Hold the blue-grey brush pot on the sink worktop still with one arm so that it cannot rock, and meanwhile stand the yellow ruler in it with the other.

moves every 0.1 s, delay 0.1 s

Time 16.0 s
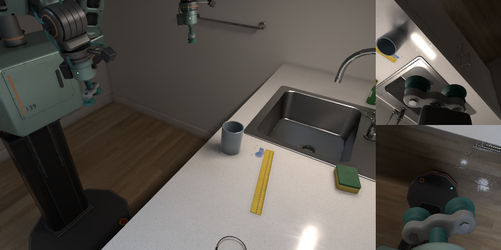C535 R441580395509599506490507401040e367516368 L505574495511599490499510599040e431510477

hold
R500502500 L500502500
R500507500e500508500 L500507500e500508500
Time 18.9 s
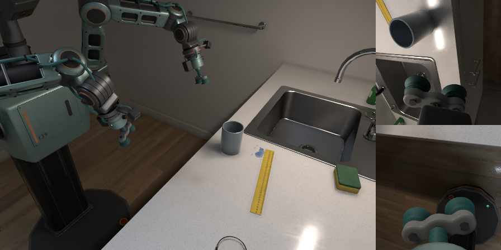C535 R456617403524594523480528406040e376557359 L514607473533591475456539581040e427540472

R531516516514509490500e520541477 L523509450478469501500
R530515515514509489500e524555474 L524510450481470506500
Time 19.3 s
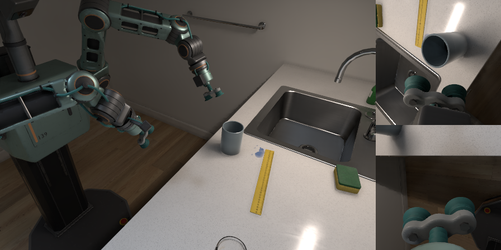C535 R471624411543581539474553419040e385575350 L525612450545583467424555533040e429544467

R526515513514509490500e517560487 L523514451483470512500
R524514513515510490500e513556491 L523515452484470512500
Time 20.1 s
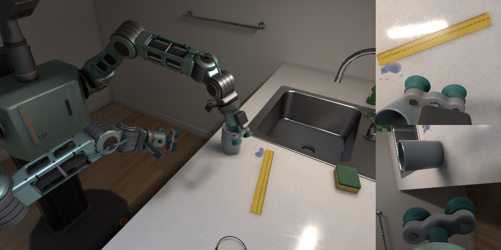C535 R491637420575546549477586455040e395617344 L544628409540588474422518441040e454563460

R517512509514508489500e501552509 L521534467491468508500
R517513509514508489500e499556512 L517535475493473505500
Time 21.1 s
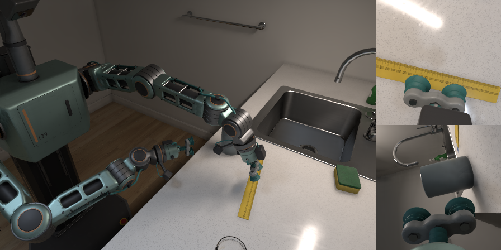C535 R505648426594502535498600498040e395656357 L554647395540590483461500408040e469597453

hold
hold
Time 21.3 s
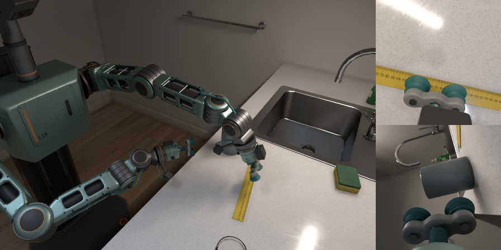C535 R505648426594500535500600500040e395658358 L554648395540590483461500408040e469597453

hold
L493508493
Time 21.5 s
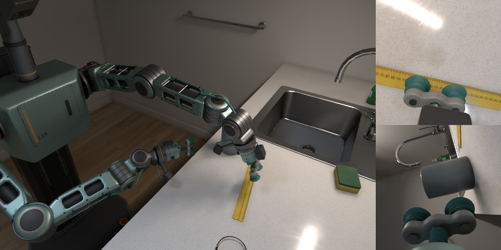C535 R505648426594500534500600500040e395658358 L554647395540590483461500408040e469597453

L486516486
L484521484
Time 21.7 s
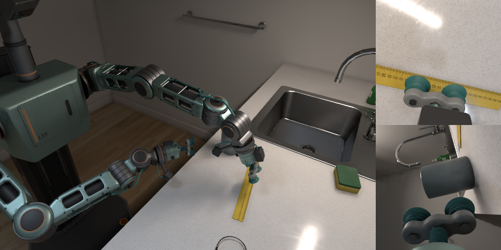C535 R505648427594500535500600500040e395658358 L552650393540590483461500408040e468597452

L487522487
L492521491500501500500
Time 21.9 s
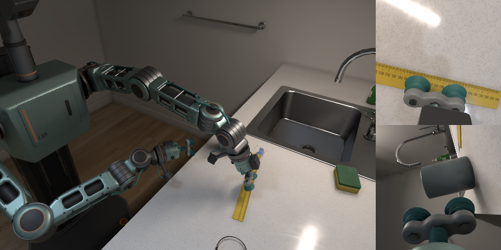C535 R505648426594500535500600500040e395658358 L550653390540590483461500408040e466597450

L497519496
L501514497
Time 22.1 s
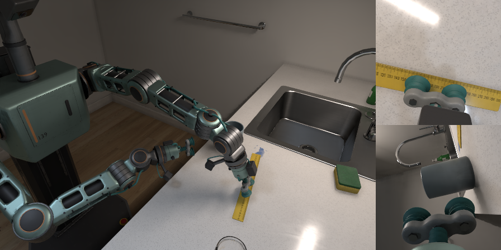C535 R505648426594500535500600500040e395658358 L548659388540590483461500408040e465599448

L503510498
L503507499
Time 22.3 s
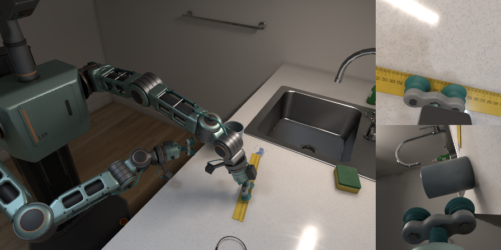C535 R505648427594500535500600500040e395658358 L548662387540590483460500408040e466602448

L502506499
L501503500
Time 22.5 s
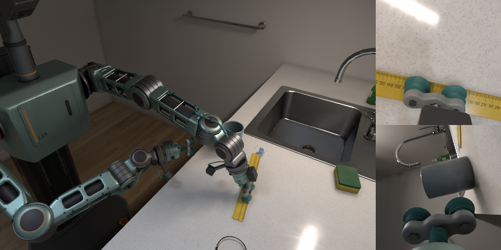C535 R505648426594500535500600500040e395658358 L549663387540590483460500408040e467604448

hold
hold
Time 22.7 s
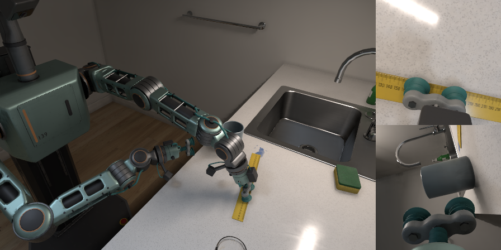C535 R505648427594500535500600500040e395658358 L549663387540590483460500408040e467606448

hold
L498501501501502500500
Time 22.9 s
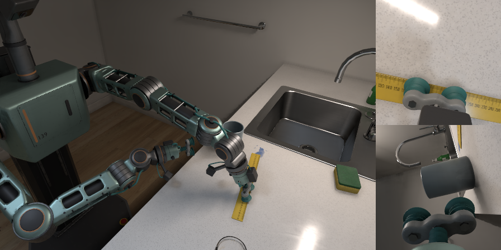C535 R505648426594500535500600500040e395658358 L549663387540590483460500408040e467605448

L494501502501504501500
L490501503501506502500
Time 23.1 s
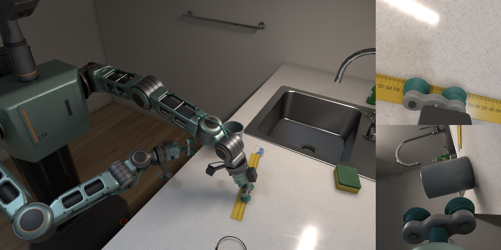C535 R505648426594500535500600500040e395658358 L549663387540590483459500409040e467605448

L487501505501508503500
L485501507502509504500
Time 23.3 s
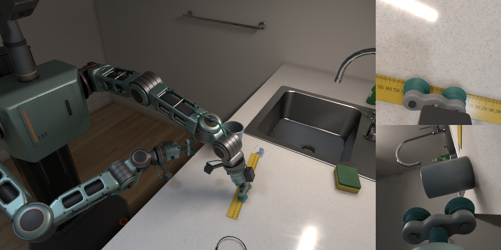C535 R505648426594500535500600500040e395658358 L546664388537591481454500411040e466601448

L483501509502510504500
L483501509502511504500
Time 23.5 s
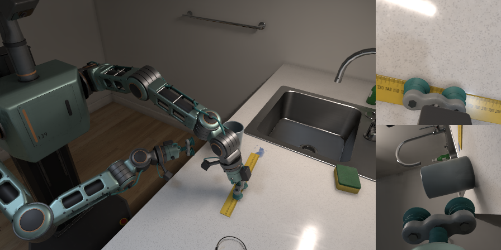C535 R505648427594500535500600500040e395658358 L542664390533592480448500414040e465596449

L484501509502511504500
L488501508502508503500
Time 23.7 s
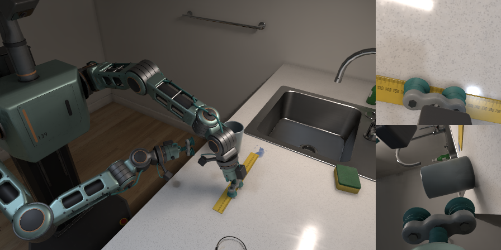C535 R505648427594500535500600500040e395658358 L539664392529593479441500419040e464591449

L492500506502506502500
L495496503502503502500
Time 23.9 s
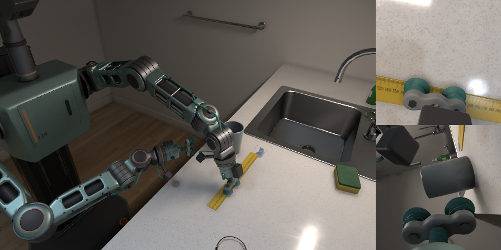C535 R505648427594500535500600500040e395658358 L537664393527594479438500422040e463588450

L497491501501501502500
L496484500503500505500
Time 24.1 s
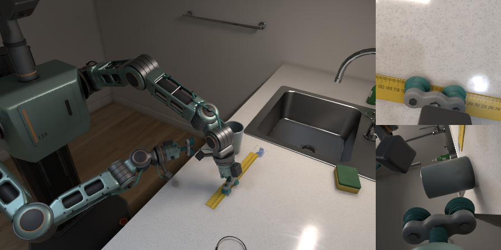C535 R505648426594500535500600500040e395658358 L535663394525595480435500424040e463587451

L494479500506499507500
L493480499506498508500
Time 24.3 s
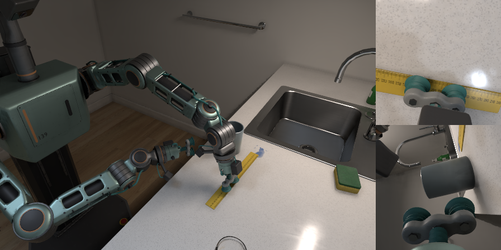C535 R505648427594500535500600500040e395658358 L535659394521596482436500423040e463587451

L493485498505499507500
L496492499
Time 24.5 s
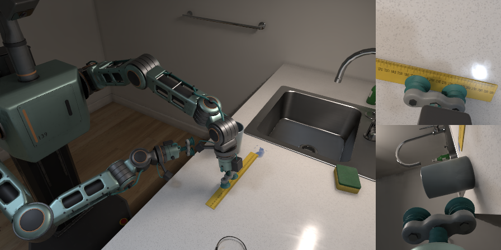C535 R505648427594500535500600500040e395658358 L533655394516598487437500423040e464587452

hold
hold
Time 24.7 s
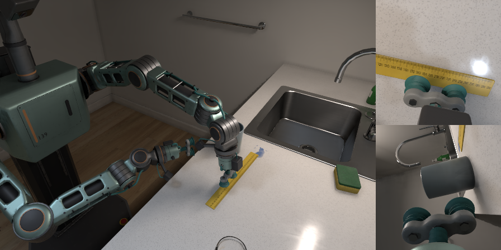C535 R505648426594500535500600500040e395658358 L532654394514598488436500423040e465588452

L500500500
L500501500
L499508502501499501500
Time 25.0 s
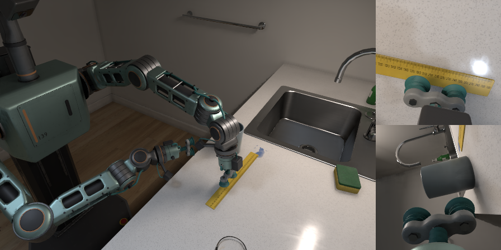C535 R505648427594500535500600500040e395658358 L532654394514598488436500423040e465588452

L497515503
L497516503501500502500
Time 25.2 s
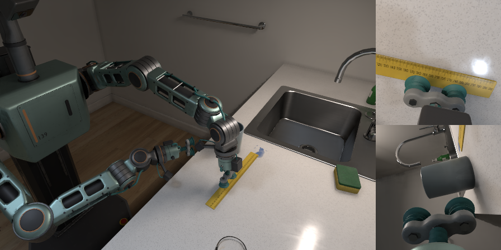C535 R505648427594500535500600500040e395658358 L532656394513599489437500422040e465589452

L498513502
L499513501
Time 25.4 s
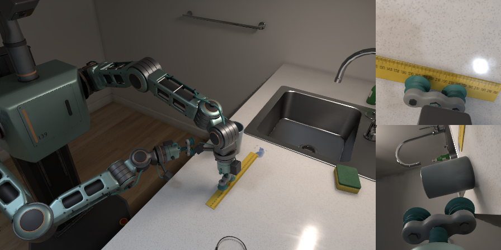C535 R505648426594500535500600500040e395658358 L531659395512599490437499422040e465590451

L500514500
L500511500
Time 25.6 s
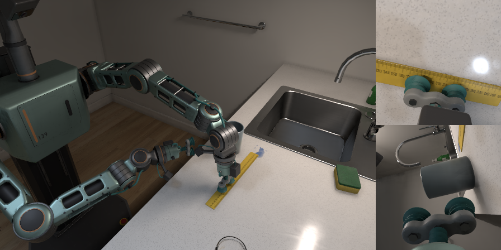C535 R505648427594500535500600500040e395658358 L531662395511599490437499422040e465591451

L500508500
hold
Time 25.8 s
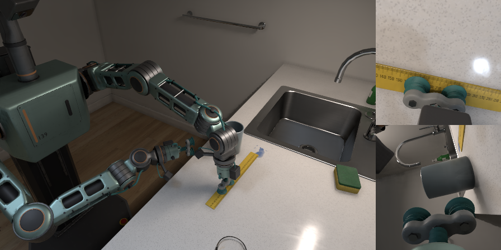C535 R505648426594500535500600500040e395658358 L532664395512599490437499422040e466592451

hold
L500501500500500500460
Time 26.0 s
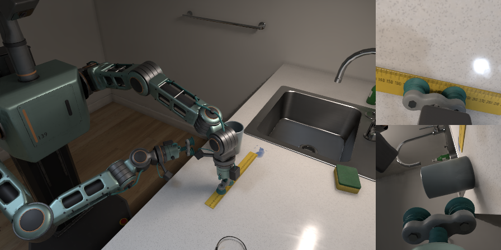C535 R505648427594500535500600500040e395658358 L531665395512599490437499422040e466593451

hold
hold
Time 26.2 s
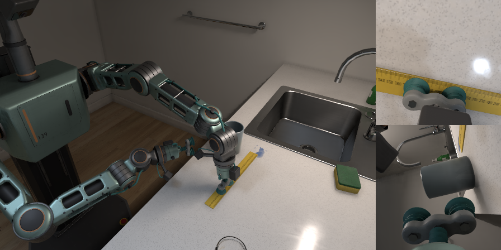C535 R505648427594500535500600500040e395658358 L531665395512599490437499422040e466593451

hold
hold
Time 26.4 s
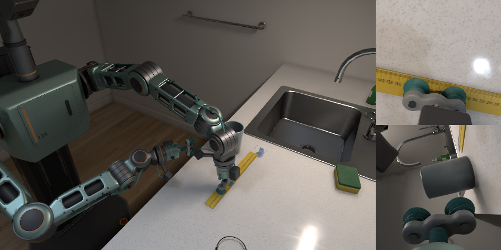C535 R505648427594500535500600500040e395658358 L531665395511599490437499422000e466593451

hold
L500500500
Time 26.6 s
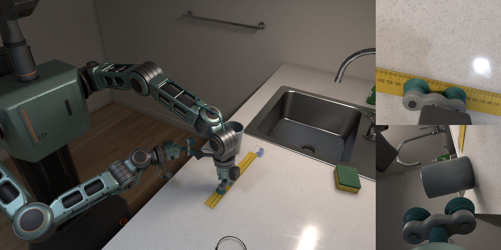C535 R505648427594500535500600500040e395658358 L531665395511599490437499422000e466593451

hold
hold
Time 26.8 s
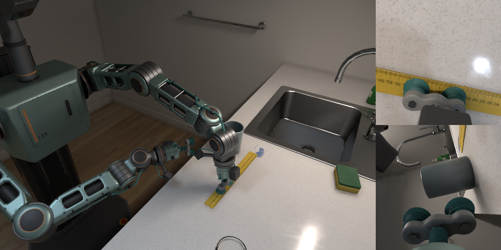C535 R505648427594500535500600500040e395658358 L531665395511599490437499422000e466593451

L500491500500500500500
L500479500
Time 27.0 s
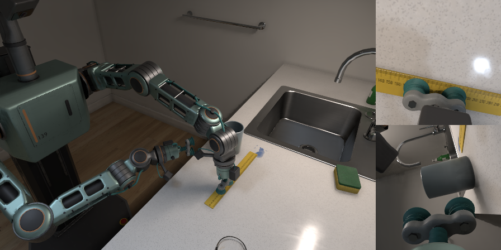C535 R505648427594500535500600500040e395658358 L531665395511599490437499422000e466593451

L501464501
L501454502
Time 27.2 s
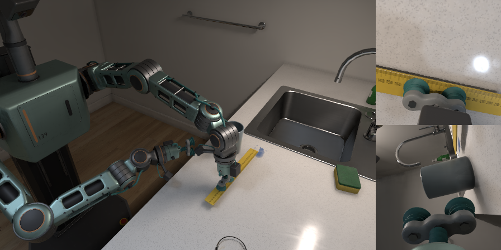C535 R505648426594500535500600500040e395658358 L531661395511599491437499422000e466591451

L502448504
L504448505499499499500
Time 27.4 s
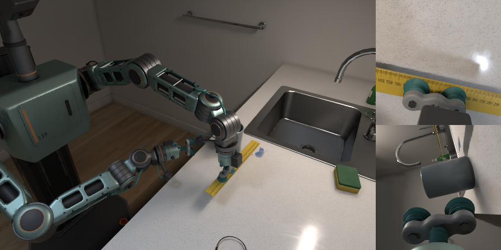C535 R505648426594500535500600500040e395658358 L531648396511599491437499422000e465587453

L506449505495495498500
L507449506492490496500
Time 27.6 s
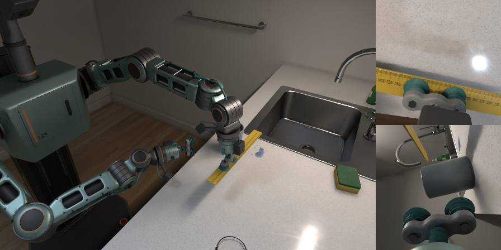C535 R505648426594500535500600500040e395658358 L532637397512599490438499421000e464583455

L507451508490487495500
L508453509488486495500
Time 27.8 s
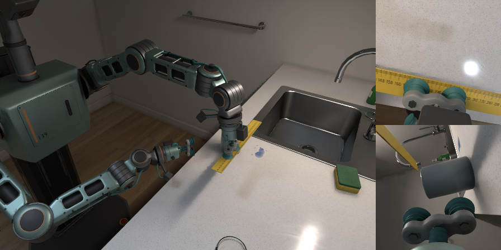C535 R505648426594500535500600500040e395658358 L534626398515598484445495417000e463577458

L509456510487487496500
L510458511487487496500
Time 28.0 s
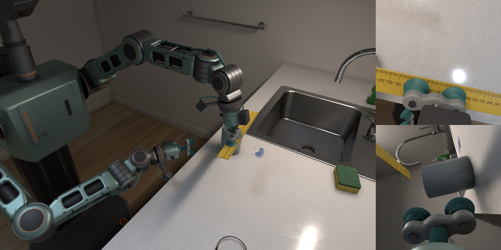C535 R505648427594500535500600500040e395658358 L535616400520595477454489412000e462570462

L511461511487487496500
L511464511488488497500
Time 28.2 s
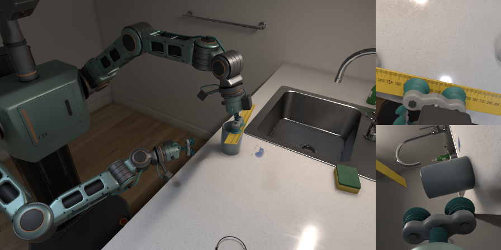C535 R505648427594500535500600500040e395658358 L538608403525592470462481409000e460565467

L512466511487488497500
L512469511486488498500
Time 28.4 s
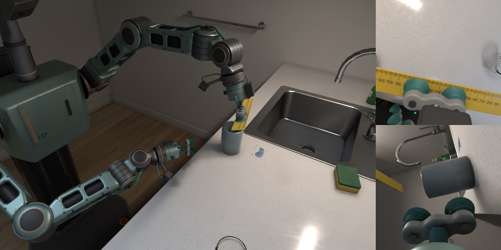C535 R505648427594500535500600500040e395658358 L539602405528590466468476409000e460561471

L512472512486488498500
L512474512486488498500
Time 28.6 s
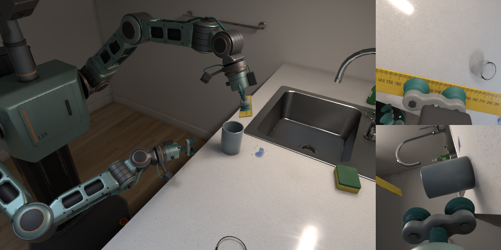C535 R505648427594500535500600500040e395658358 L542593407533585458478464409000e459559475

R503500502 L511478511486488499500
R507499504 L511480511486489499500
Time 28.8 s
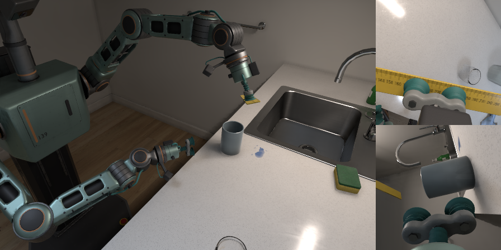C535 R505648427594500535500600500040e395658358 L545588410537580453485455412000e459556479

R512499506 L512482511485489500500
R514498508 L512485511485490500500
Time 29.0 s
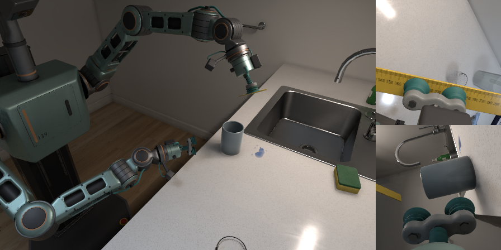C535 R507648428594500535500600500040e396657359 L547584413541575448492446416000e459554483

R515498508 L510488510485490500500
R515498508 L509490509484490501500
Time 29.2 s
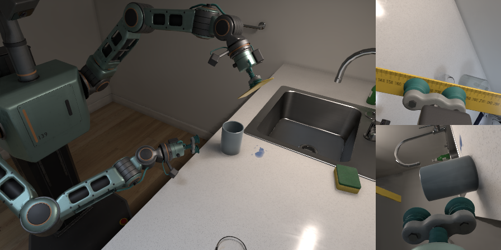C535 R511648430594500535500600500040e399657362 L550581415544569443499437423000e460554488

R515498507 L508493507484491501500e501497517
R516498508 L507496507484492501500
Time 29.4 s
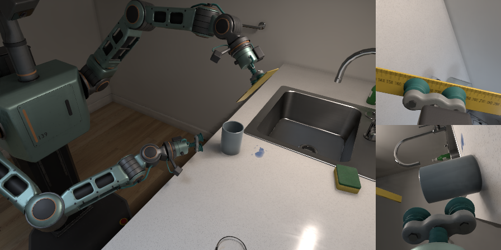C535 R514647431594500535500600500040e401655365 L551579417547562438505428431000e460553492

R515498508 L506500506484492502500
R515498507 L505501505484492502500
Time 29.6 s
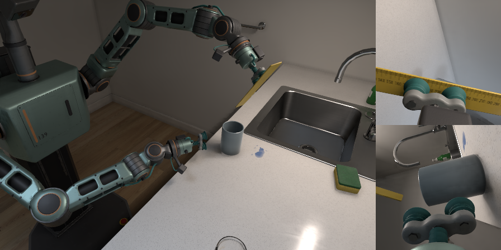C535 R517647433594500535500600500040e403654368 L553579418550555434510420441000e460552496

R515498507 L504503503486493502500
R515497507 L503504501488495502500
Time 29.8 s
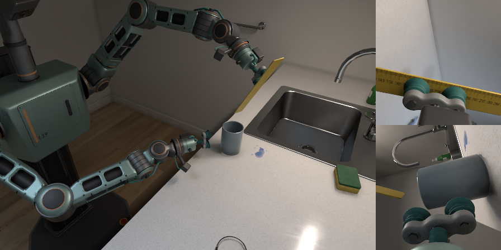C535 R521646435594500535500600500040e405653371 L554579420553548430514414451000e461553500

R512498505 L501505500491496501500
R508499504 L500505500494497501500
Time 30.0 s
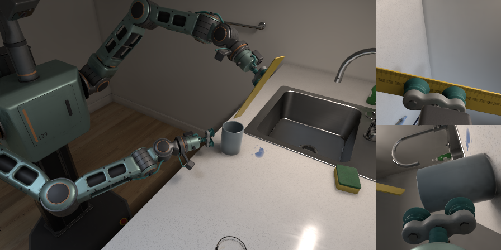C535 R524646436594500535500600500040e408652375 L555580420554543428517410459000e462553504

hold
R501500499
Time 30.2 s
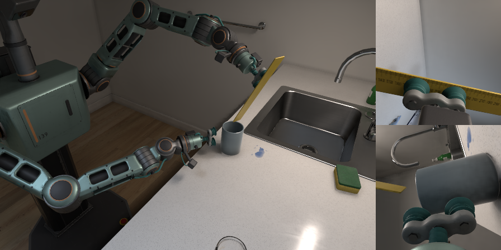C535 R525646438594500535500600500040e409651377 L555581420555541427519409463000e463554505

R500500499 L500500498500499500500
hold
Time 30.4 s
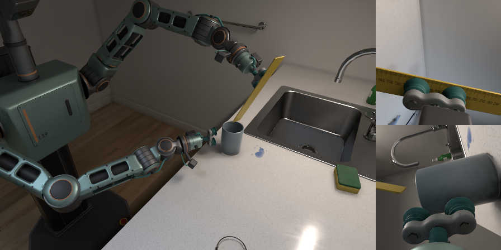C535 R525646437594500535500600500040e409651377 L554581420555541427519409463000e463554506

R501500500500500500460
R507501502
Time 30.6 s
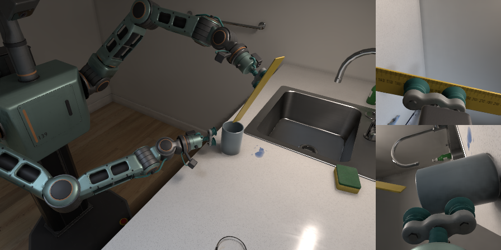C535 R525646437594500535500600500040e409651377 L555581420555541427519409463000e463554506

R513501504
R513500504
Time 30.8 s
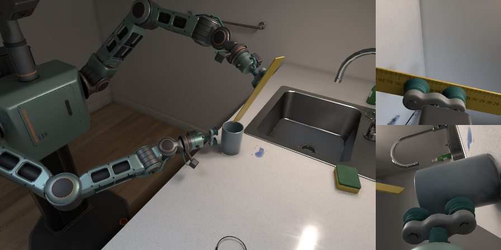C535 R527646438594500535500600500000e410650378 L554581420555541427519409463000e463554506

R511500503
R509500502
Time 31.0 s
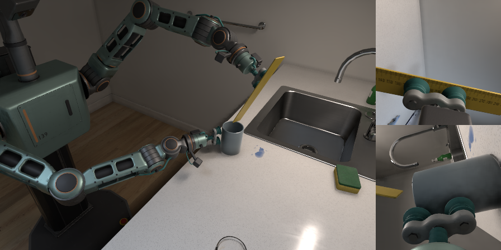C535 R530646439594500535500600500000e411649382 L555581420555541427519409463000e463554506

R508500502
R507500502
